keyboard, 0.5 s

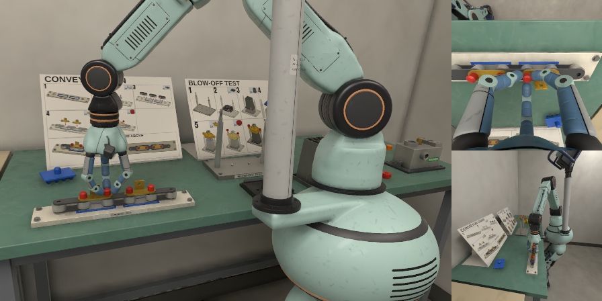R -250 334 692, 0 100 -1, -99 0 11, 18, tips 0 -16 146, 15 9 146, -15 8 146. Base. Camera 394, 2 31 95, 100 -7 0

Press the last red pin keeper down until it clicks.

> a1 r13 w1 z4 thumb 0 -1 1 index 2 1 1 middle -2 1 1
